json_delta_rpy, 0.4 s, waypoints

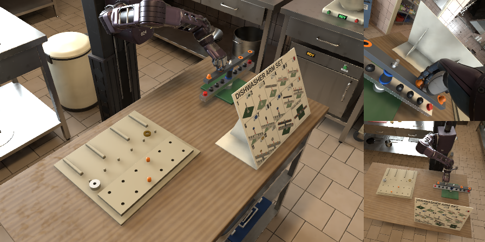R 516 -33 149, 12 1 -99, 97 -23 12, 0, tips 8 35 103, 21 51 107, 5 44 104, -8 36 47, -18 35 43. Base. Camera 957 -1120 913, -36 64 -68, 86 51 1

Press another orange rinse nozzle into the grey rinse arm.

{"arm": {"position": {"x": 0.2, "y": 0.4, "z": -0.1}, "grip": 0.10, "thumb": {"thumb_x": -0.3, "thumb_y": -4.9, "thumb_z": 0.3}, "index": {"index_x": 0.2, "index_y": 5.2, "index_z": 0.2}, "middle": {"middle_x": 0.0, "middle_y": 5.5, "middle_z": 0.2}, "ring": {"ring_x": -0.4, "ring_y": -0.5, "ring_z": -0.4}, "little": {"little_x": 0.3, "little_y": 0.0, "little_z": -0.1}}, "base": {"forward": -0.1, "left": -0.2, "turn_left": 0.0}}
